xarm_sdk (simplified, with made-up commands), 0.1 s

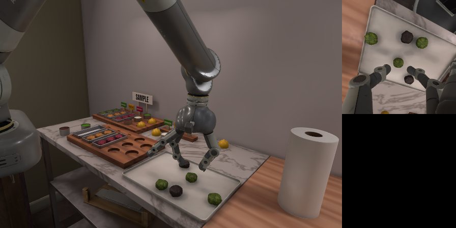R 525 -215 72, -1 2 -100, -49 87 2, 42, tips 0 -34 176, 30 125 156, 0 31 178, -30 125 157. Base. Camera 85 -621 392, 63 73 -28, 76 -65 3
arm.set_servo_cartesian([525.1, -214.7, 71.6, 178.6, -0.1, -150.9])
arm.set_gripper_position(232)
arm.move_thumb(0.0, -33.5, 176.3)
arm.move_index(30.3, 125.0, 156.5)
arm.move_middle(0.0, 31.3, 178.2)
arm.move_ring(-30.3, 124.6, 156.9)
base.move(0.0, 0.0, 0.0)

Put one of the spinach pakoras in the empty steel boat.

arm.set_servo_cartesian([525.2, -214.2, 66.6, 178.7, -0.1, -150.9])
arm.move_thumb(0.0, -32.9, 176.2)
arm.move_index(30.3, 125.5, 155.9)
arm.move_middle(0.0, 30.7, 178.1)
arm.move_ring(-30.3, 124.8, 157.4)
base.move(0.2, 0.0, 0.0)
